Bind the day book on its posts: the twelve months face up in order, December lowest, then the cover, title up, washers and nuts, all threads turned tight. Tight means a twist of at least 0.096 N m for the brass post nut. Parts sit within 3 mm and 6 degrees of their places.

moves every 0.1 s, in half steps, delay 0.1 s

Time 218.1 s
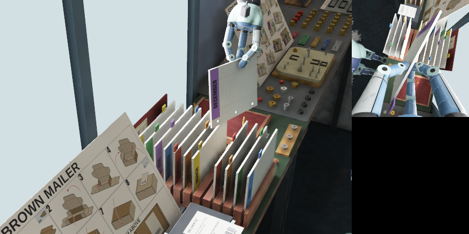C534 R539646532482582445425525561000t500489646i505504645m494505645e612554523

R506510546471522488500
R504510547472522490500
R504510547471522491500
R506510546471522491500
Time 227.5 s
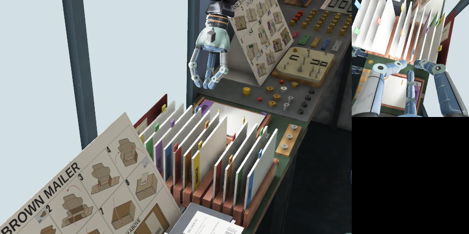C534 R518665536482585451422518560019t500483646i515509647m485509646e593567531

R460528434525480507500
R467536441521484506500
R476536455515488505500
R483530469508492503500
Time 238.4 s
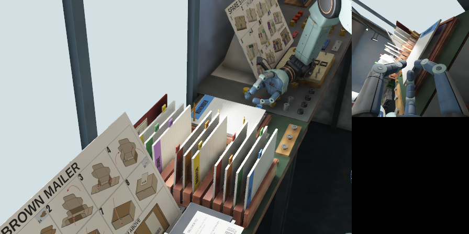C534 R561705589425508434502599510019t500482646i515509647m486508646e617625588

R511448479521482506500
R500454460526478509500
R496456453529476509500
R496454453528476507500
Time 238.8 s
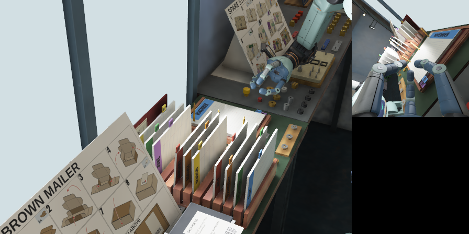C534 R564694585433516428496597525019t500482646i515509647m486508646e616612585

R496454453528476507500
R496456453528476510500
R496456453528474510500
R495456451528476507500
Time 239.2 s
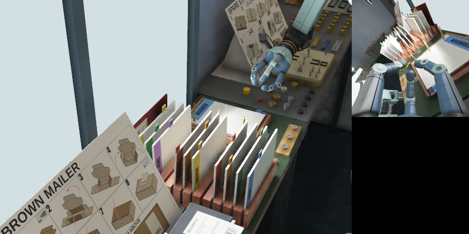C534 R563685574445529422484588544019t500482646i515509647m486508646e612596576

R495456451528476507500
R495458449529476509500
R494464444529476509500
R492468443526476509500
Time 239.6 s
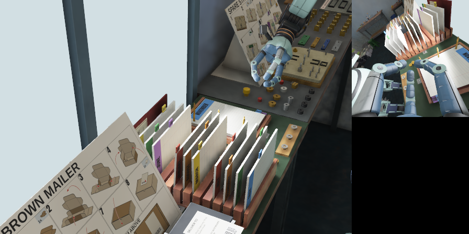C534 R563676563457543421469575558019t500482646i515509647m486508646e610580564

R490470440526476509500
R490474437528476507500
R490478434528476507500
R487482431529476509500
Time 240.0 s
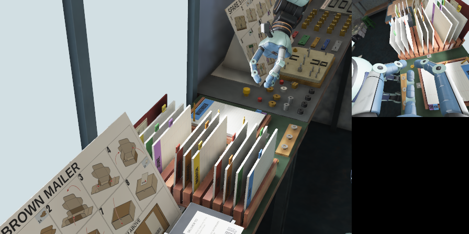C534 R561670550468558425454559566019t500482646i515509647m486508646e609567549

R485486428529476509500
R485488425526478509500
R483490424526478509500
R485490425528476507500
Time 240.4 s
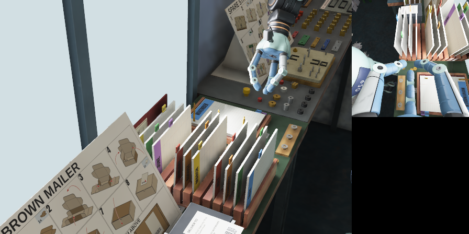C534 R558667534476571434438541567019t500482646i515509647m486508646e612557533

R486490424528476507500
R485492423528478510500
R485492423528478510500
R482496422528476507500
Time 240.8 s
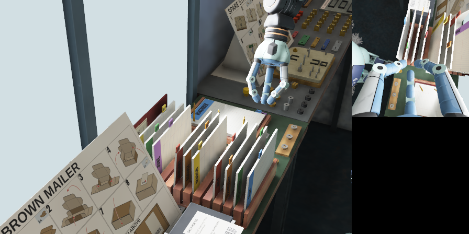C534 R555666517481583447425522562019t500482646i515509647m486508646e617551519

R477512422526478509500
R475528423524480509500
R477536438519484507500
R479538452514488504500
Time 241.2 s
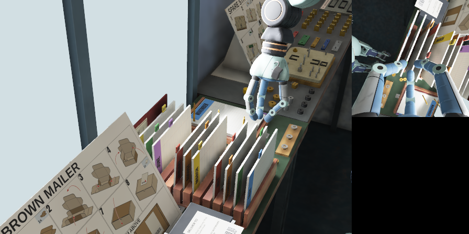C534 R550668500484591463414506551019t500482646i515509647m486508646e619549511

R483528469508494503500
R490518480504496502500
R496510490501498501500
hold
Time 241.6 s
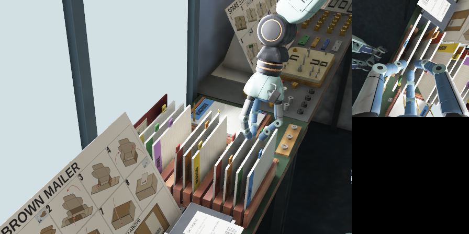C534 R547675492484594469411500546019t500482646i515509647m486508646e613550509

hold
hold
hold
R500510500
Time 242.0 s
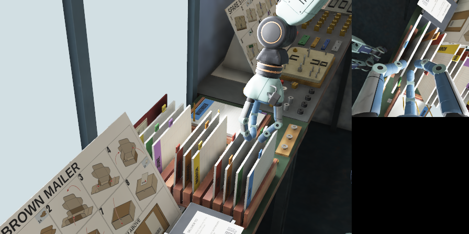C534 R547675492484594469411499546019t500482646i515509647m486508646e613551509

R500522500
R500530500
R500532500t500504501i496497500m503498501
R500526500
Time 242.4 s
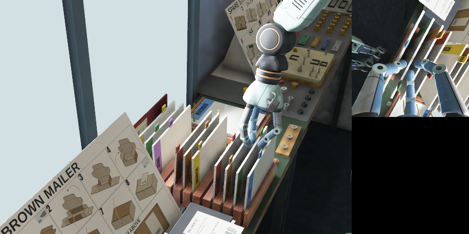C534 R547680492484594469411500546019t500482646i515509647m486508646e609552510

R501520501t500505500i495497500m504498500
R501512501t500506500i495497500m505497500
R500506500t500506500i495497500m505497500
Rt500500499i495497500m500499500
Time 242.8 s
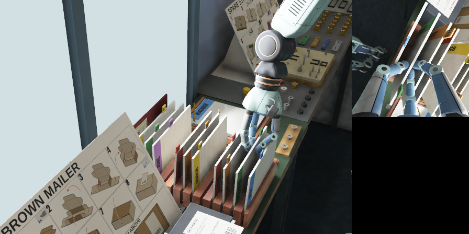C534 R547684492483594469411499546008t500488647i510506647m490506647e605554510

Rt500499499i494496499
Rt500508496i493495495m508495495
Rt500518492i483489487m519488488
R500498500t500526485i476484478m528484478
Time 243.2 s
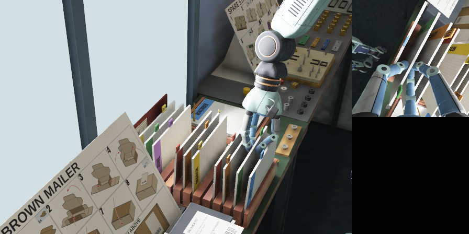C534 R547684492484594469411499546003t500488647i506505647m492505646e605554510

R501486501t500527484i474482476m527482477
R503472503m527483477
R504456507t500525484
R505442512
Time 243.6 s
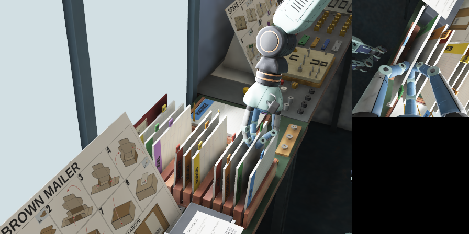C534 R547680493484594469411499546000t500490647i505505646m495505645e608552510

R510430520i474483476
R515422529
R517414538
R520408541
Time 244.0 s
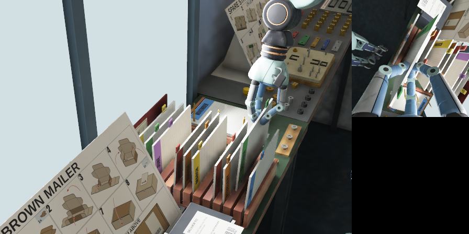C534 R550664498483594469411499546000t500490647i505505646m495505645e622548509

R521406542
R521410545499500499500
R511432555489508496500
R500460561479514492500
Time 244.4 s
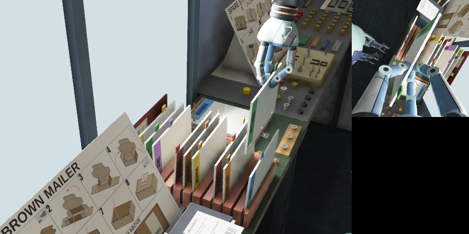C534 R554644508483593468412500547000t500490647i505505646m495505645e637545506

R490488562475518490500
R485506559472522490500
R485514556471522491500
R485514556471522491500
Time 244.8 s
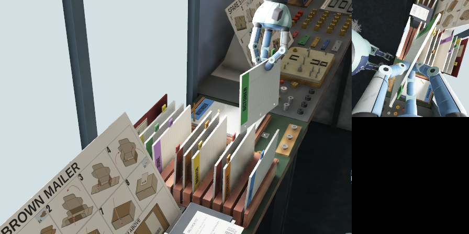C534 R552642520483586452420516558000t500490647i505505646m495505645e630546510

R487514557471522491500
R487514554472520490500
R487514554472520490500
R487514554471522491500
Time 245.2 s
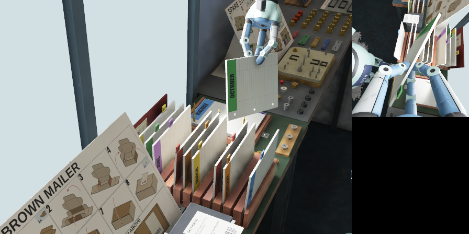C534 R549644532481575437431535563000t500490647i505505646m495505645e618551521

R487514554471522491500
R488514553472522490500
R487514554472522490500
R487514554471522491500
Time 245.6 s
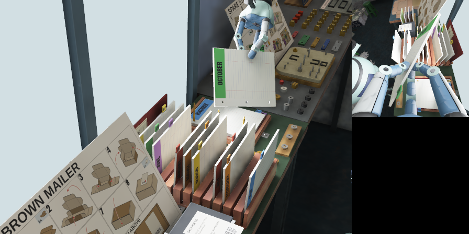C534 R546647544474562426446554564000t500490647i505505646m495505645e610559535

R487516554471522491500
R488516553472522493500
R491520550472522493500
R493526549471522491500
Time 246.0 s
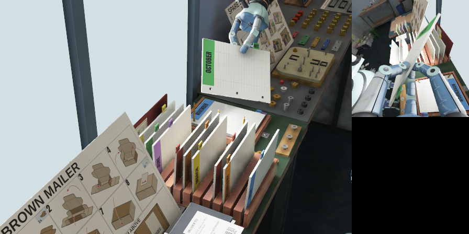C534 R543649556465546419460571558000t500490647i505505646m495505645e606568548

R494532545471522491500
R497538542472522490500
R502546538472522490500
R506554537471522491500
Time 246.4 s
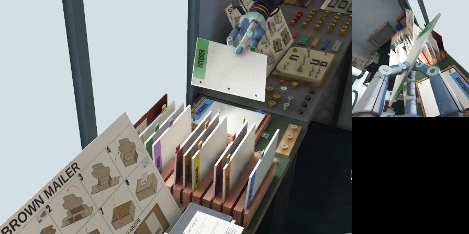C534 R542657566454531417474585546000t500490647i505505646m495505645e604580560

R511562533471522491500
R511568530472522493500
R514572528472522493500
R515576526472522490500
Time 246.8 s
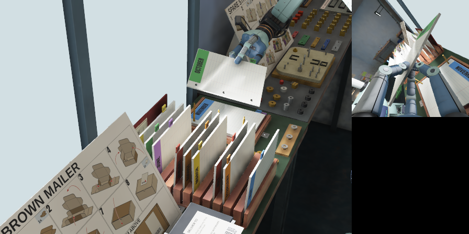C534 R544670574442516420486595529000t500490647i505505646m495505645e604593571

R515574526472522490500
R516572524474520491500
R514562522476518491500
R510550518481514493500
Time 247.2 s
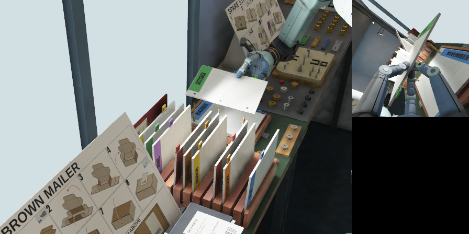C534 R547686580431504428496599509000t500490647i505505646m495505645e606609580

R508534512488510495500
R505522506493506498500
R503510503496504498500
hold
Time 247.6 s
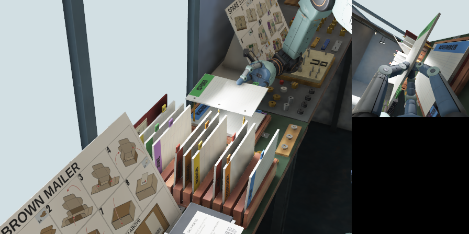C534 R548693582427500432499600501000t500490647i505505646m495505645e608618583

hold
hold
R500506500500500503500
R500512500498500504500
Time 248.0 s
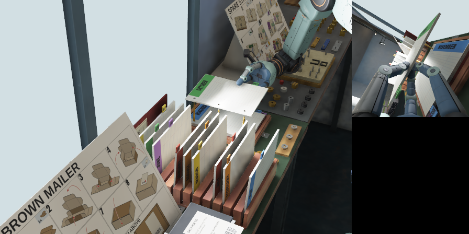C534 R548693582426500433499600500000t500490647i505505646m495505645e608618583

R500514500
R500512500500500503500
R500512500
R500514500
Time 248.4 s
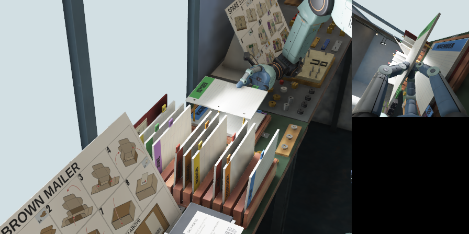C534 R548696583426498433497600500000t500490647i505505646m495505645e608622584

R500514500
R500512500
R500512500
R497510500
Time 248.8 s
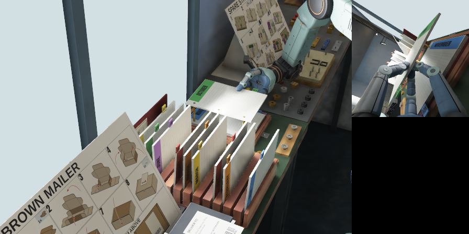C534 R548699583426497433497600500000t500490647i505505646m495505645e608625584

R499508499
R500506497
R501504499
R501504499
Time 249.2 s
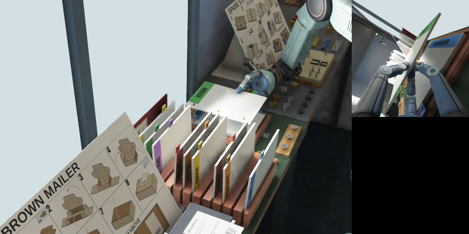C534 R548700582426497433497600500000t500490647i505505646m495505645e608626585

R503506500
R501506501
R500506503
R499506501
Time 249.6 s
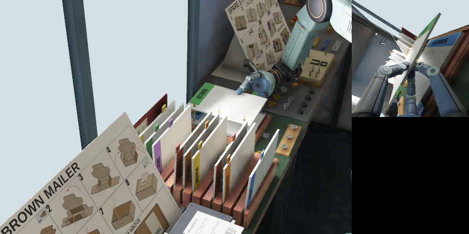C534 R549701582426498433497600500000t500490647i505505646m495505645e608627585

R499506501
R497504500
R499504499
R500504497
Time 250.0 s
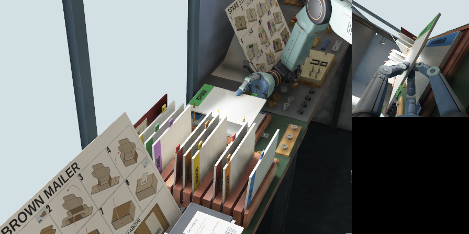C534 R548703583426498433497600500000t500490647i505505646m495505645e608629585

R501504499
hold
hold
hold
R500504500501500499500t500513493i486490490m515490490
